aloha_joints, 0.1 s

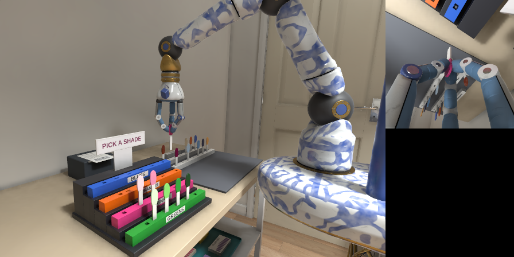R joints -32 25 -15 96 8 61 16, 496 169 187, -1 0 -100, 100 -2 -1, 0, tips 0 -8 146, 6 5 144, -5 5 144. Torso joints 516. Base. Camera 28 758 325, 53 -83 -18, -84 -55 3
[-0.565, 0.435, -0.261, 1.668, 0.134, 1.068, 0.285, 0.00, 0.000, -0.008, 0.146, 0.006, 0.005, 0.144, -0.005, 0.005, 0.144, 0.516, 0.000, 0.000, 0.000]

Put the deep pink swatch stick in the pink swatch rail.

[-0.674, 0.408, -0.230, 1.711, 0.130, 1.058, 0.429, 0.06, 0.000, 0.011, 0.134, -0.008, -0.009, 0.132, 0.009, -0.011, 0.131, 0.516, 0.000, 0.000, 0.000]
